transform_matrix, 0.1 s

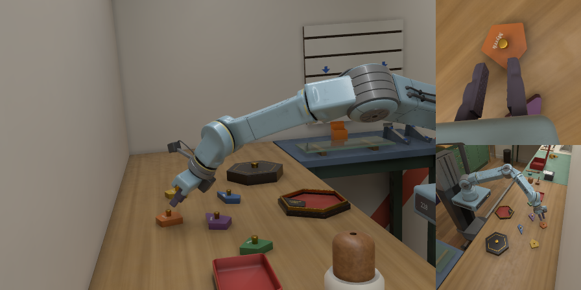R 813 -51 63, 55 -30 -78, -49 -87 -1, 24. Camera 827 1020 404, -10 -97 -20, -99 12 -7
matrix: 0.672 -0.492 0.554 0.813 -0.387 -0.871 -0.303 -0.051 0.631 -0.011 -0.775 0.063; gripper: 0.024

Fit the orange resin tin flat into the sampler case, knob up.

matrix: 0.672 -0.492 0.554 0.814 -0.388 -0.871 -0.303 -0.052 0.631 -0.012 -0.776 0.062
